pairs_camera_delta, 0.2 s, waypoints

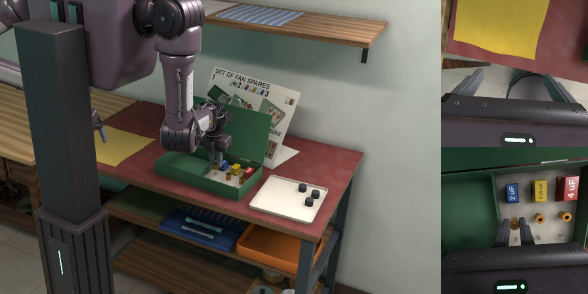R -15 56 1738, 5 81 59, 87 26 -43, 17. L -459 -39 1738, 9 67 74, 95 17 -27, 110. Base. Camera 1702, 3 -89 -46

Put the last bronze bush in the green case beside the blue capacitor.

R: position x=-1 y=+8 z=+4 rotation rx=+0.1 ry=+0.1 rz=+0.0 grip=-17 | L: position x=+0 y=+0 z=+0 rotation rx=+0.0 ry=+0.0 rz=-0.1 | base forward=+0 left=+0 turn_left=+0.0
